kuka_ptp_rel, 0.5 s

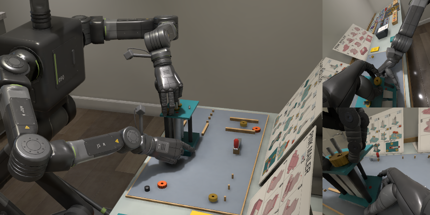R joints 64 49 -87 109 29 -24 105, 490 -48 26, -1 76 -64, 100 1 0, 67, tips 16 -8 124, 16 102 125, 6 45 63, -10 43 56, -22 42 51. L joints 92 25 -80 106 73 -66 27, 456 -40 168, 0 1 -100, -57 82 0, 26, tips 15 -27 124, 24 -68 126, 6 -67 125, -10 -41 57, -22 -41 51. Torso joints 251. Base. Camera 896 -1253 821, -31 84 -45, 94 32 -6

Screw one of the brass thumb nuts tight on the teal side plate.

R: PTP_REL {A1 -0.06, A2 -0.06, A3 0.01, A4 -0.08, A5 -0.03, A6 0.01, A7 -0.01}
R: GRIP(52.0)
L: PTP_REL {A1 3.22, A2 -14.01, A3 -3.73, A4 -1.73, A5 -12.79, A6 -33.01, A7 58.95}
L: GRIP(17.8)
L: SET_thumb({thumb_x -0.2, thumb_y -5.2, thumb_z 0.0})
L: SET_index({index_x -0.5, index_y 0.6, index_z 0.2})
L: SET_middle({middle_x 0.0, middle_y 3.0, middle_z 1.0})
L: SET_ring({ring_x 0.1, ring_y 1.0, ring_z 8.8})
L: SET_little({little_x 0.7, little_y 2.0, little_z 9.1})
